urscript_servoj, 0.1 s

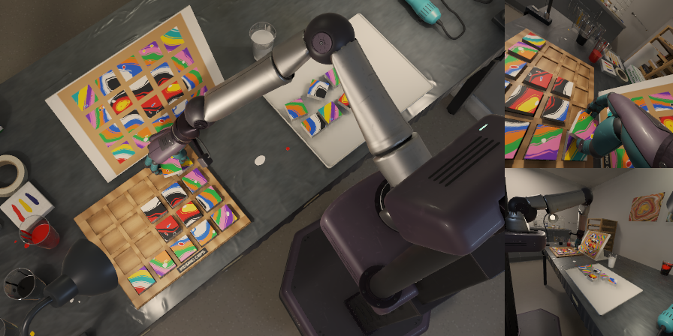R joints -5 68 46 87 -41 16 -24, 480 398 67, 0 -1 -100, 18 98 -1, 45, tips 15 16 125, 24 76 126, 7 76 125, -10 42 56, -22 42 51. Torso joints 709. Base. Camera -64 463 1448, 29 -17 -94, -51 -86 0
servoj([-0.0803, 1.1883, 0.8021, 1.5151, -0.7165, 0.2809, -0.4174])
rq_move(135)
set_thumb([0.015, 0.016, 0.125])
set_index([0.024, 0.076, 0.126])
set_middle([0.007, 0.076, 0.125])
set_ring([-0.010, 0.042, 0.056])
set_little([-0.022, 0.042, 0.051])
set_torso([0.709])
set_base([0.000, 0.000, 0.0000])

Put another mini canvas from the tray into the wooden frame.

servoj([-0.0639, 1.3754, 1.0030, 1.3351, -0.7444, 0.5227, -0.7246])
rq_move(175)
set_thumb([0.016, 0.031, 0.122])
set_index([0.023, 0.068, 0.124])
set_middle([0.006, 0.068, 0.124])
set_ring([-0.011, 0.043, 0.056])
set_base([0.000, 0.000, -0.0001])
